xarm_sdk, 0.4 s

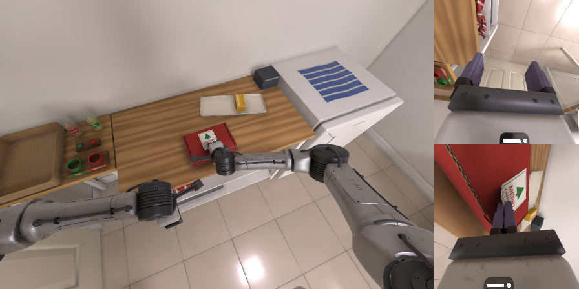R 567 -146 92, 77 -1 -63, 63 -1 77, 0. L 354 72 204, 8 0 -100, -100 1 -8, 80. Base. Camera 221 -25 764, 45 -19 -87, -38 -92 0
right.set_servo_cartesian([567.1, -145.8, 92.4, 129.4, -0.2, 89.1])
right.set_gripper_position(3)
left.set_servo_cartesian([354.4, 72.5, 204.0, -175.7, 0.2, -90.7])
left.set_gripper_position(721)
base.move(0.0, 0.0, 0.0)

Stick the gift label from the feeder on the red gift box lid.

right.set_servo_cartesian([566.3, -145.5, 90.6, 129.9, -0.1, 89.1])
right.set_gripper_position(120)
left.set_servo_cartesian([354.1, 72.8, 203.9, -175.7, 0.2, -90.7])
